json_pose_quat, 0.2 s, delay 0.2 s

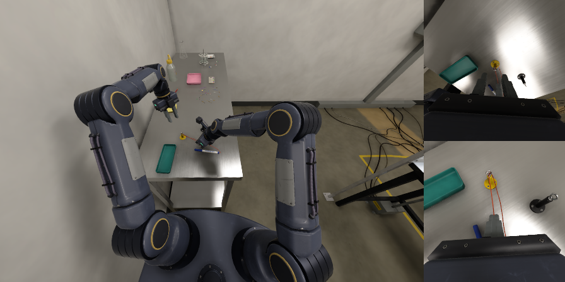R 515 154 868, 21 55 -81, 94 -35 0, 0. L 565 289 988, -11 -17 -98, 85 -53 0, 33. Camera 48 12 1494, 61 9 -79, 14 -99 0
{"right": {"position": [0.515, 0.154, 0.868], "rotation": [0.177, -0.781, -0.541, -0.256], "gripper": 0.000}, "left": {"position": [0.565, 0.289, 0.988], "rotation": [0.049, 0.869, 0.484, -0.089], "gripper": 0.033}}

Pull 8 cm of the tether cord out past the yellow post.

{"right": {"position": [0.515, 0.154, 0.869], "gripper": 0.015}, "left": {"position": [0.564, 0.288, 0.988]}}
